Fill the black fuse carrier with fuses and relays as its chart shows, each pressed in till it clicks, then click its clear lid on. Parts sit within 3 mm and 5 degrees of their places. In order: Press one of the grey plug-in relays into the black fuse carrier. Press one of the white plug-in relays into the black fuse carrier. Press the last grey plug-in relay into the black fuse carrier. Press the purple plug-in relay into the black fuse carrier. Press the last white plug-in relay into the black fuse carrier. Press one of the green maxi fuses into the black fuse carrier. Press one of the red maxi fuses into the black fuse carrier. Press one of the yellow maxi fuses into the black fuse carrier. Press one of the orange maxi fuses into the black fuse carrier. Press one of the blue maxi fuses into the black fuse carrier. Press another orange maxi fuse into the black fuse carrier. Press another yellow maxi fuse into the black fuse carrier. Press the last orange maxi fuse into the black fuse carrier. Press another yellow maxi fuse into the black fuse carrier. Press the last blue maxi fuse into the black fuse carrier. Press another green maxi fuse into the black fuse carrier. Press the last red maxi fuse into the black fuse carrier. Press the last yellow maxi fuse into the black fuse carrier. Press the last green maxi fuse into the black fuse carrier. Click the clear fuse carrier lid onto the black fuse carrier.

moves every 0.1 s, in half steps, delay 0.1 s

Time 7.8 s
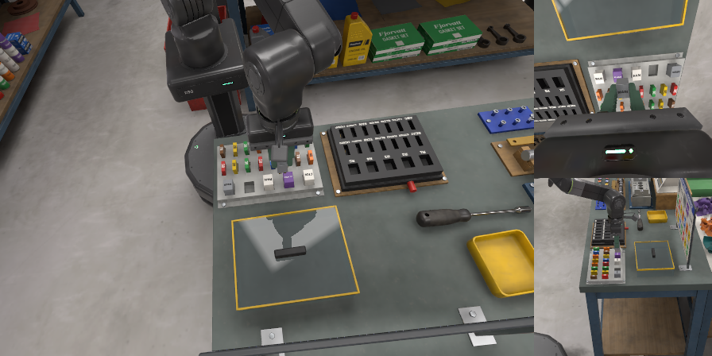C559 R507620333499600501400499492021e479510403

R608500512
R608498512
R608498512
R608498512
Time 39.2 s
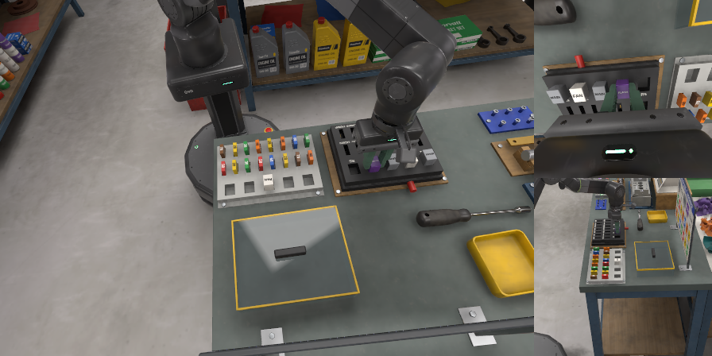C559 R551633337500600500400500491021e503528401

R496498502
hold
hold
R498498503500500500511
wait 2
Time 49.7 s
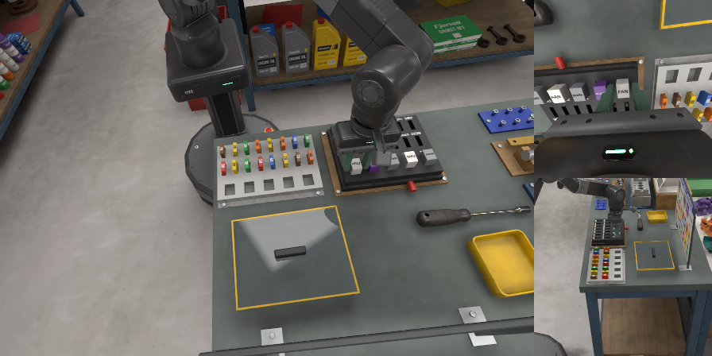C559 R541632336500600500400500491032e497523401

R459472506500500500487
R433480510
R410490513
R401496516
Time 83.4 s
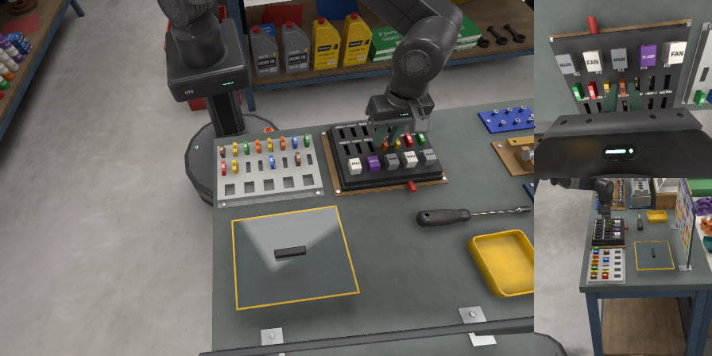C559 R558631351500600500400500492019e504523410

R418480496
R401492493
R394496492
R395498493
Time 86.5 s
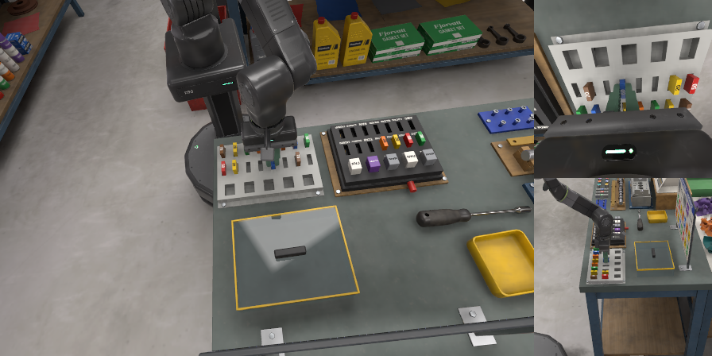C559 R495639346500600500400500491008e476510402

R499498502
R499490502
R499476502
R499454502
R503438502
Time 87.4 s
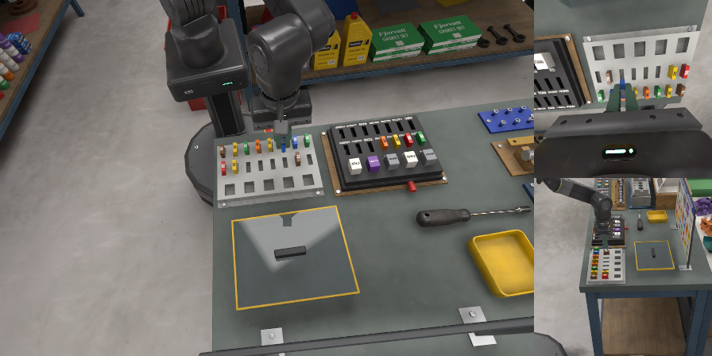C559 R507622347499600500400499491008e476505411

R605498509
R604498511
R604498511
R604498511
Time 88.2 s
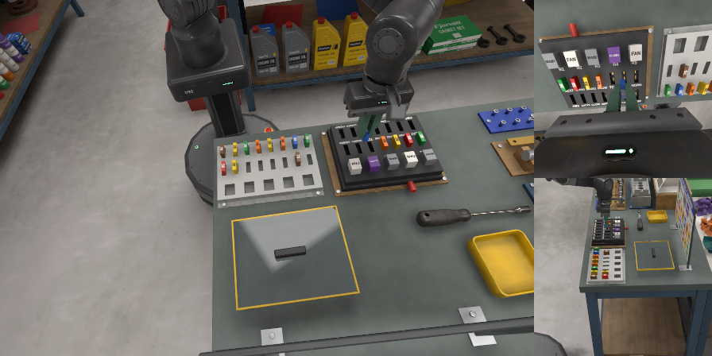C559 R550624350499600500400499491008e499518411

R520526503
R503518502
R496508502
hold
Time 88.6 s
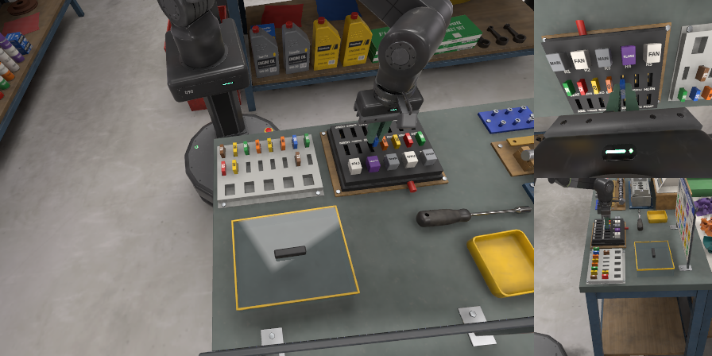C559 R553629350500600500400500491008e502521410

R499498502
hold
R499500502
R497506500
R497512500
R496514502
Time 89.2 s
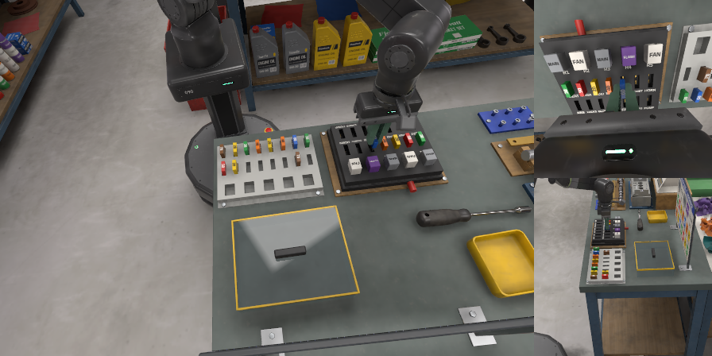C559 R553631350500600500400500491008e502522410

R498514503
R499518502
R499522502
R499520502
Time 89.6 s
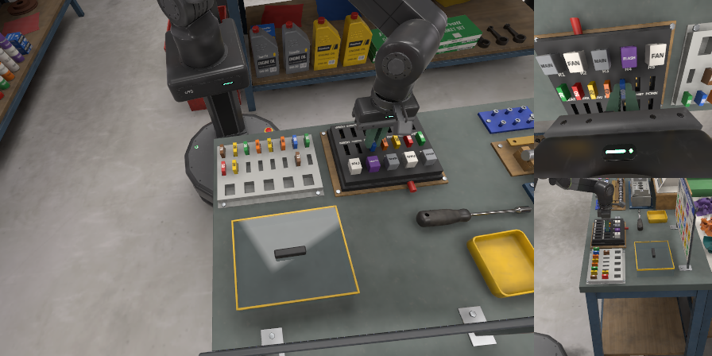C559 R553633350500600500400500491008e503523409

R499524502
R499522502
hold
R499508502
R499502502
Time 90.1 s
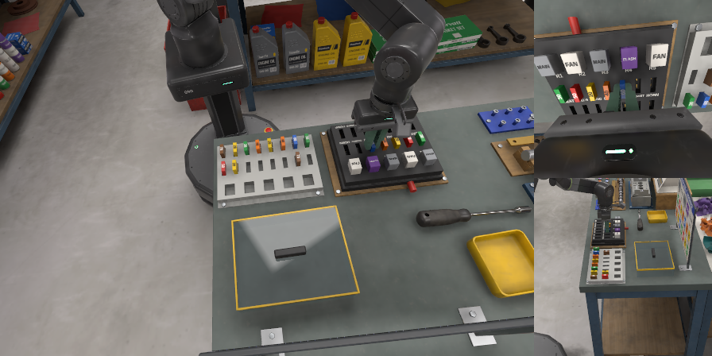C559 R553634350500600500400500491008e503523409

R499500502
hold
hold
R499500502501502498511
hold
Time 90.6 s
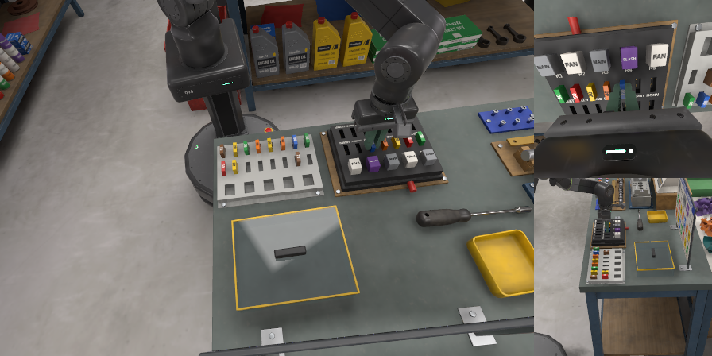C559 R553634350499600500400499491008e503523409

R499500502498500499500
hold
R497492500500500500500
R497482500
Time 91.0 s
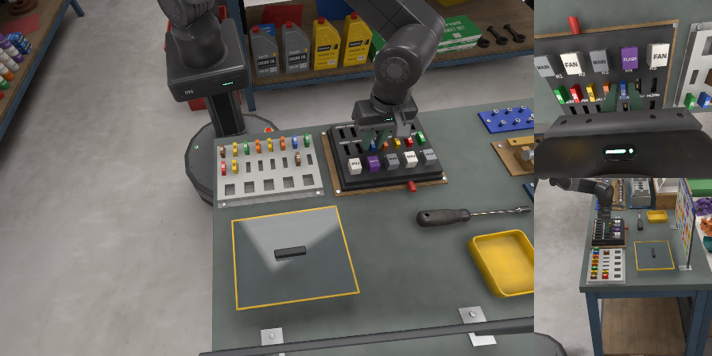C559 R553635350500600500400500492019e503523409

R489472504
R475462506
R450464509
R419480515
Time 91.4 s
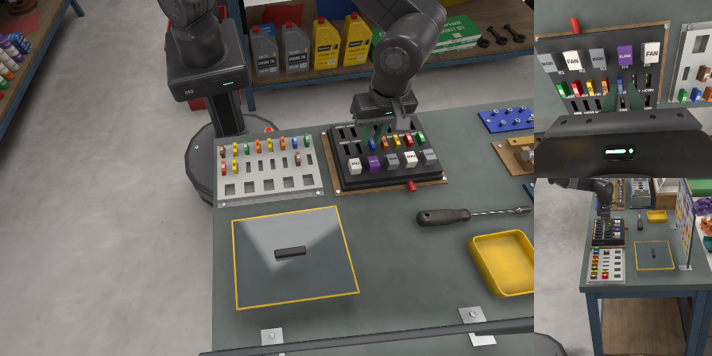C559 R549628351500600500400500492019e498517411

R402492517
R398498519
R397498520
R397498520
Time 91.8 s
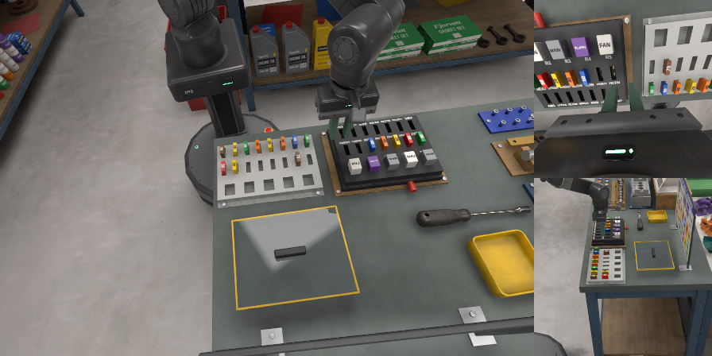C559 R528627355500600500400500492019e486508414

R401500518
R405506516
R422514515
R446524510
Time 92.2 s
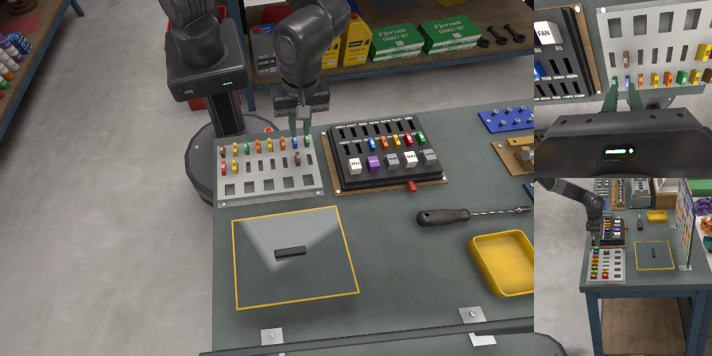C559 R507628358500600500400500492019e476503416

R469528506
R486524504
R496514502
hold
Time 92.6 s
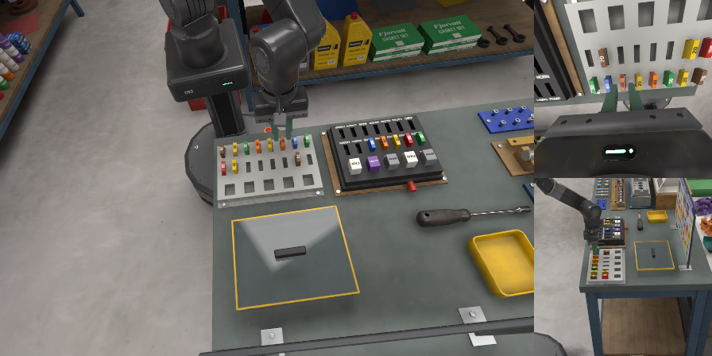C559 R501634359500600500400500492019e477504413

hold
hold
R499510502
R499520502
R499522502
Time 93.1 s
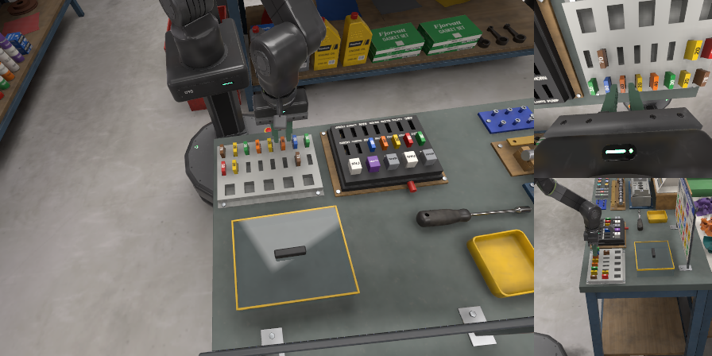C559 R501636359500600500400500492019e478505412

R499518502
R498512503
R499504502
R499500502
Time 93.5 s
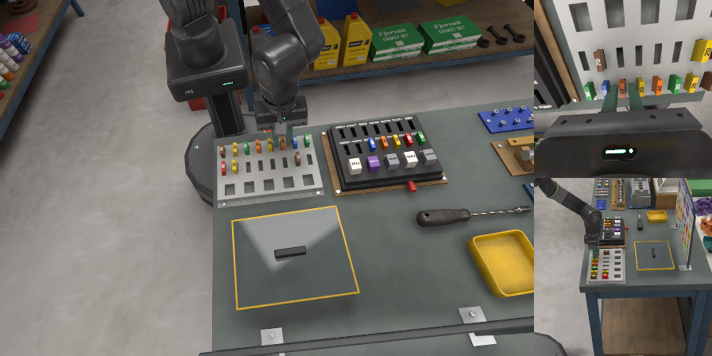C559 R501639359500600500400500492019e479507410

R499500502500500500481
hold
hold
R497498500
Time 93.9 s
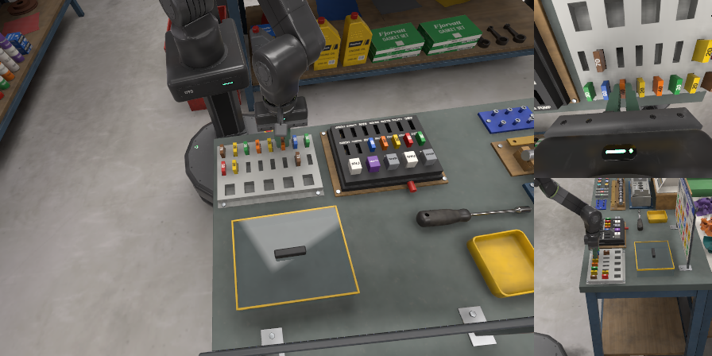C559 R501640359500600500400500492008e479507410

R497496500
R499488502
R499476502
R499456502
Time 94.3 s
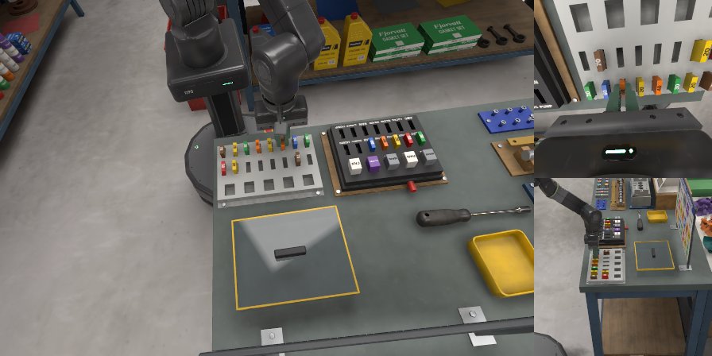C559 R501637359500600500400500492008e478505412

R502440501
R525434497
R556438491
R582460484
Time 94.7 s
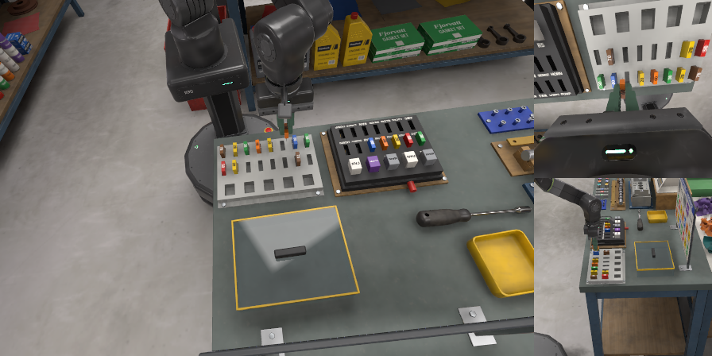C559 R508623358500600500400500492008e476502418

R595484481
R601498479
R600500480
R595502481
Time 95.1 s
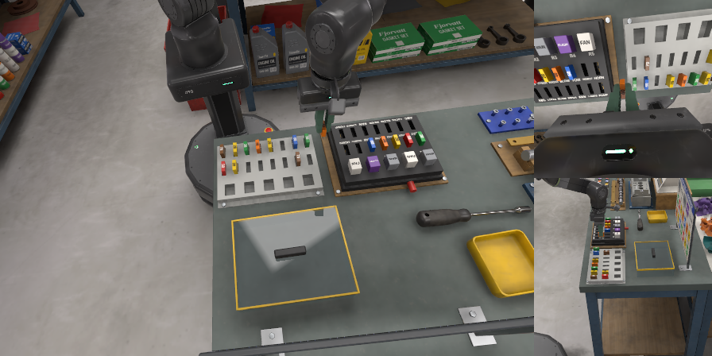C559 R530622353499600501400499492008e487508414

R585508483
R564520487
R542528492
R518526497
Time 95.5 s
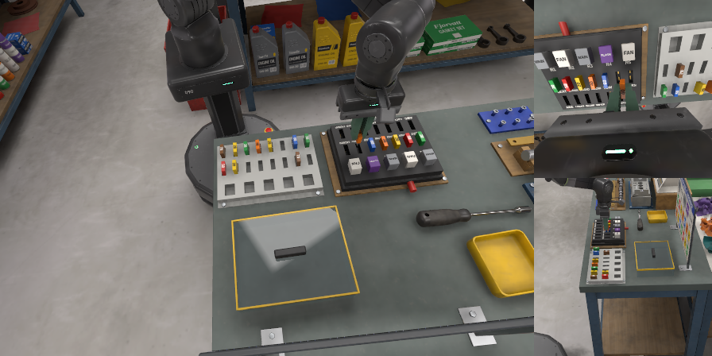C559 R545626350499600501400499492008e497517410

R503520500
hold
hold
hold
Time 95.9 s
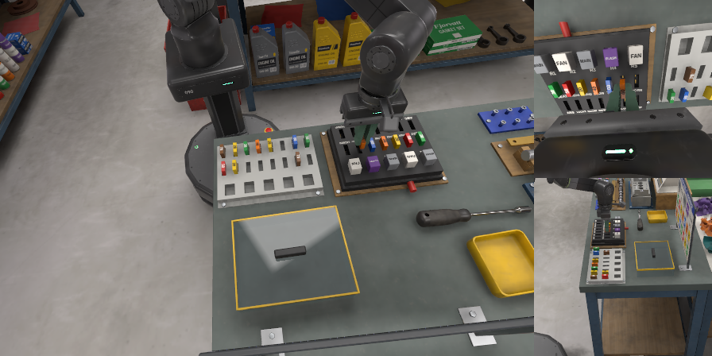C559 R546629350500600500400500492008e498518410

hold
R498506503
R498514503
R499518502
R497516500
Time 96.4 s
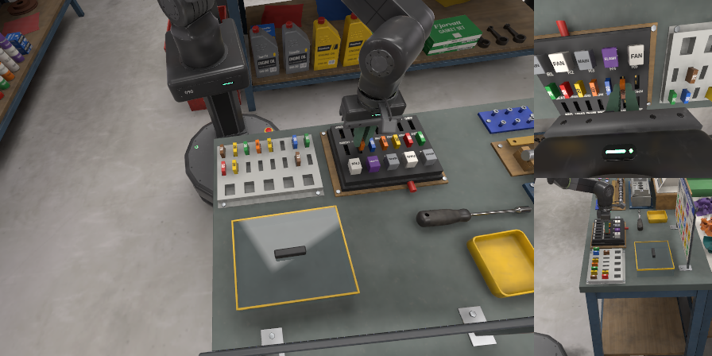C559 R546632350499600500400499492008e499519409

R497516500
R499522502
R499520502
R499524502
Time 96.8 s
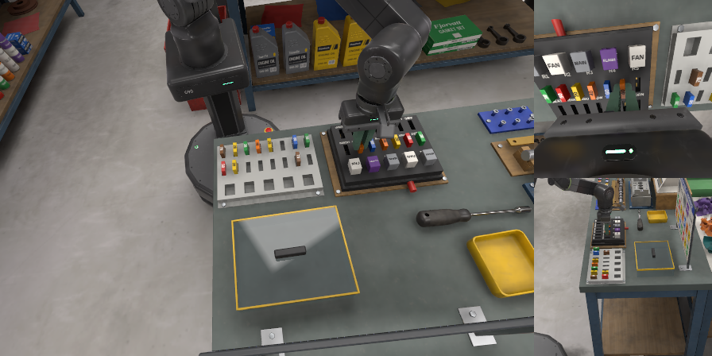C559 R546634350500600500400500492008e500520408

hold
hold
R497508500
R497502500
R499500502
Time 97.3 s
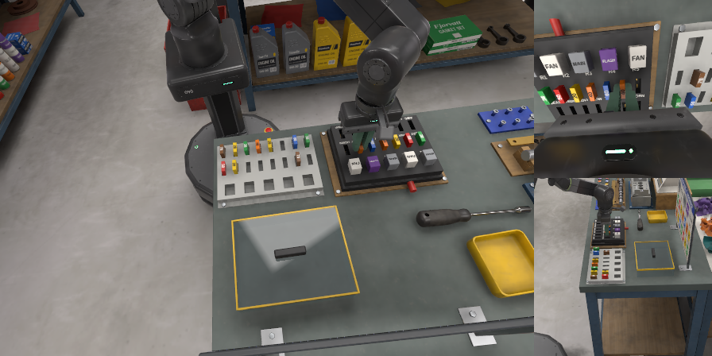C559 R546635350500600500400500492008e500521408

hold
hold
R499500502498500499511
hold
hold
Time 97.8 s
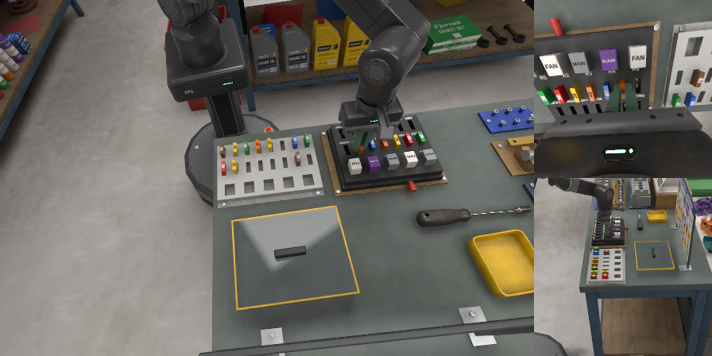C559 R546635350500600500400499492008e500520408

hold
hold
hold
R496492502
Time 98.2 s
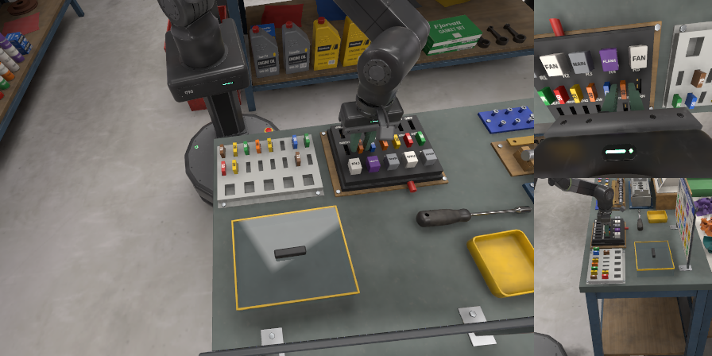C559 R546635350500600500400500492019e500520408

R497484500
R490472500
R476462498
R450464499
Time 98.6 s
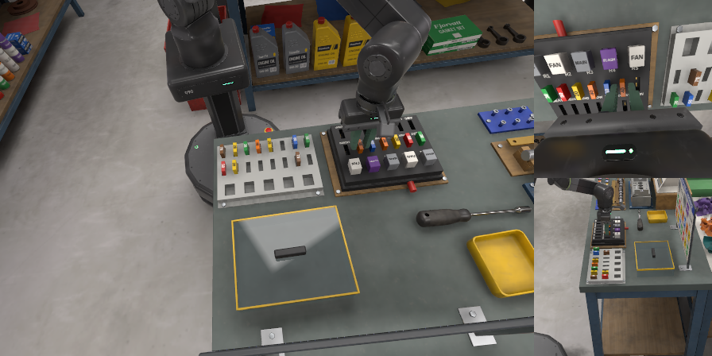C559 R545631350500600500400500492019e497517410

R423478495
R405490494
R398498493
R397498492
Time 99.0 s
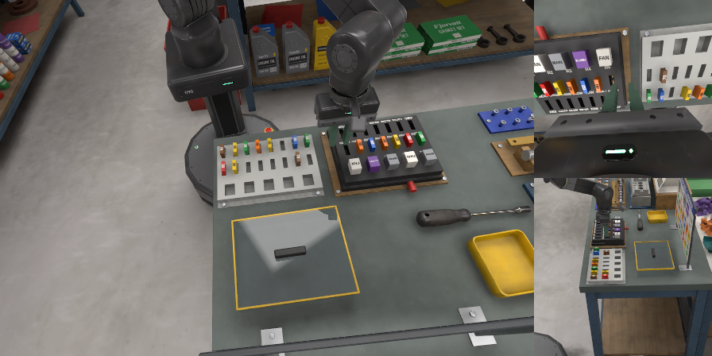C559 R527627348500600500400500492019e486510410

R397498492
R397498495
R398498493
R397498492
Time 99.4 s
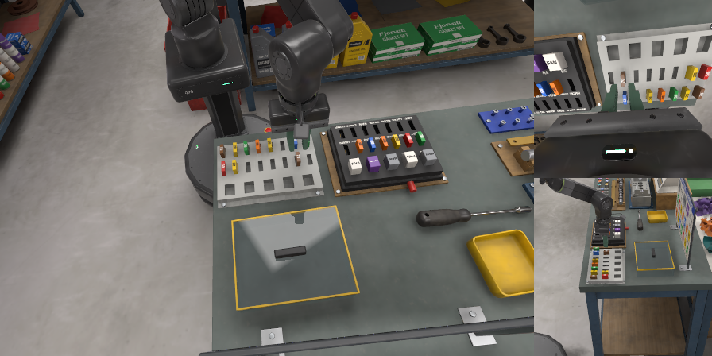C559 R505627346500600500400500492019e475505409

R397500492
R401502493
R408504493
R426514497
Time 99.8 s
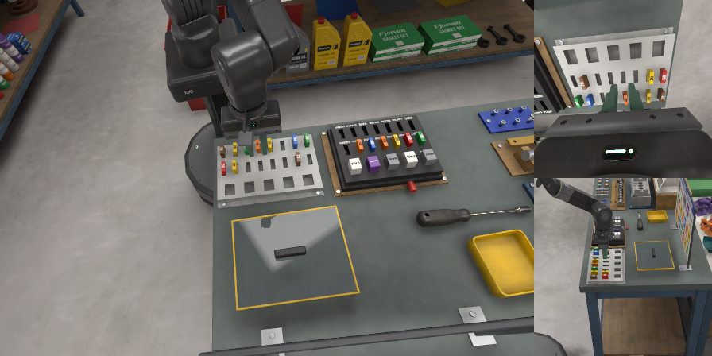C559 R482627344500600500400500492019e465503408

R447526499
R470528499
R487522500
R498512503
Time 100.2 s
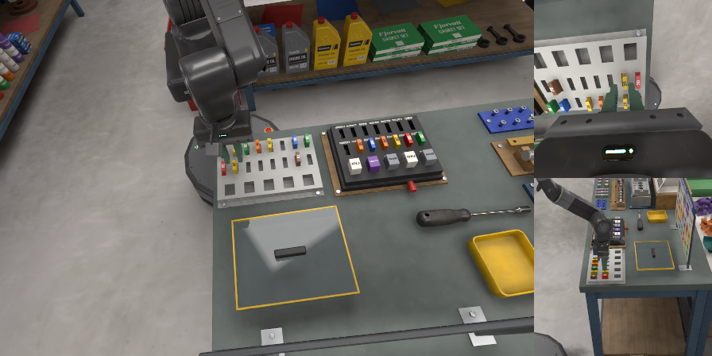C559 R472633344500600500400500492019e463504404

R500504503
hold
hold
R500510500
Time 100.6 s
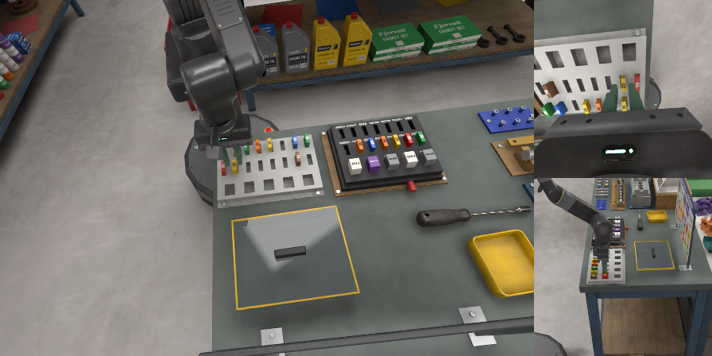C559 R472634344500600500400500492019e464505403

R500520500
R499522502
R499518502
R499512502
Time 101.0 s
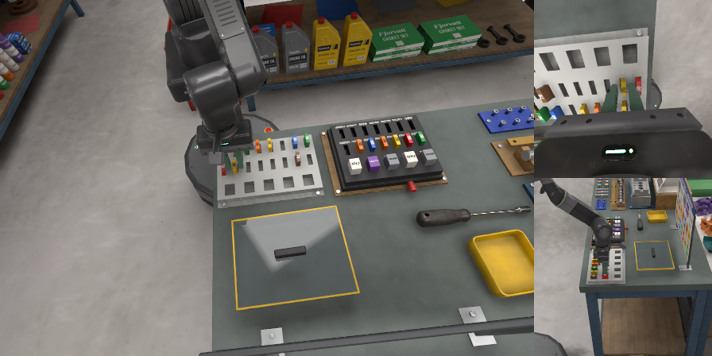C559 R472639343500600500400500492019e465507400

hold
hold
R499500502500500500481
hold
hold
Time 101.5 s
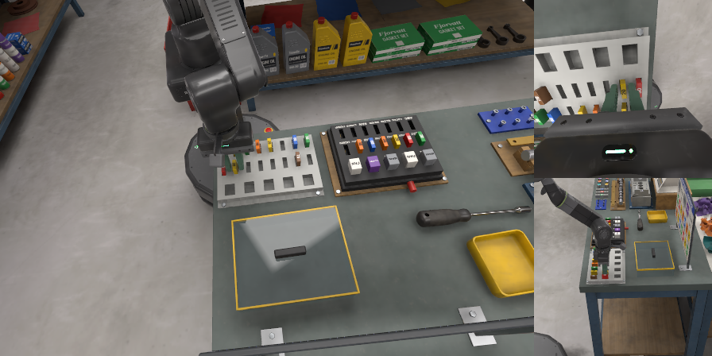C559 R472639344500600500400500492017e465507400

hold
R499496502
R500488503
R500478503
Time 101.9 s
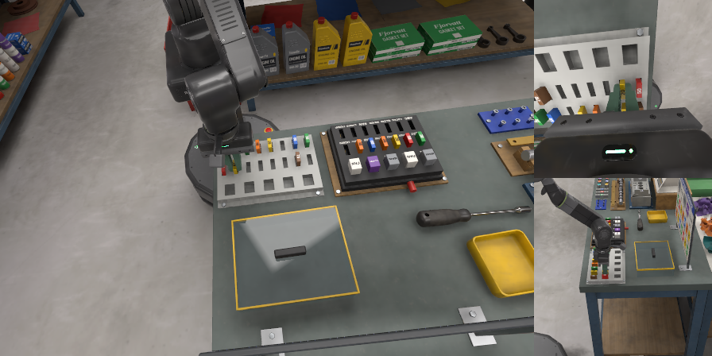C559 R472639344500600500400500492008e465507401

R499460502
R504442501
R525432504
R552436506
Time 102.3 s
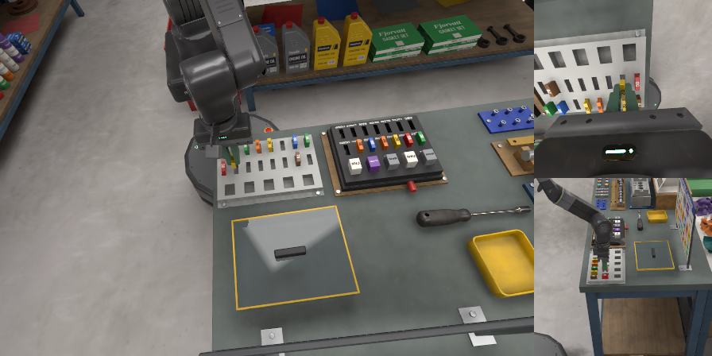C559 R474629344500600500400500492008e463502408

R578458508
R595484509
R602496510
R602498510
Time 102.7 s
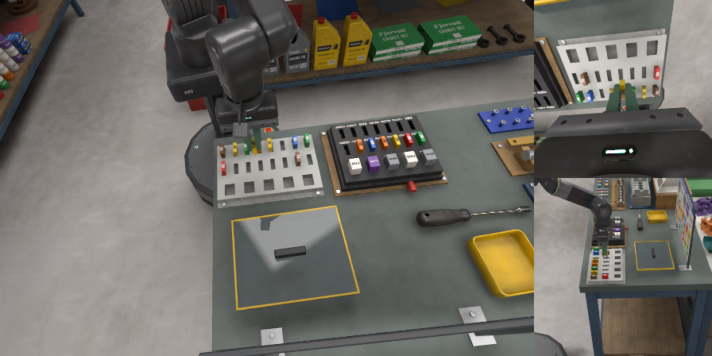C559 R492622345499600500400499492008e470503411

R601498511
R601500511
R599500510
R599500510
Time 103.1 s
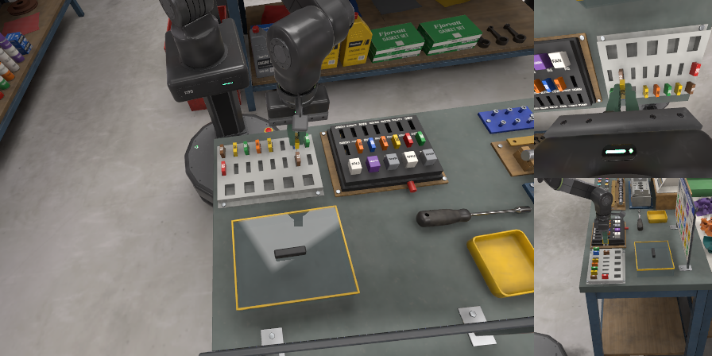C559 R515622347499600500400499492008e481507411

R595502509
R584508510
R561520507
R537528504
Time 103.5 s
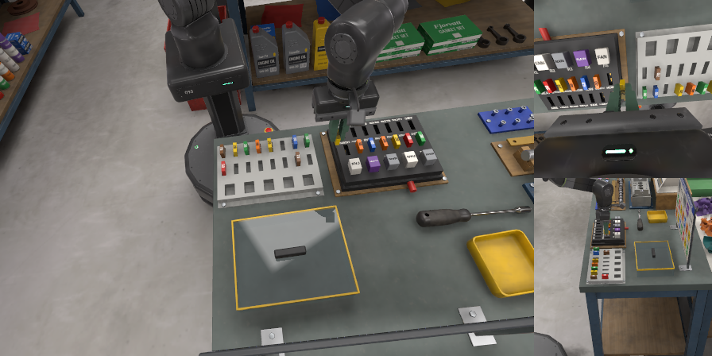C559 R535623349499600500400499492008e492513411

R516526502
R503518502
R499508502
hold
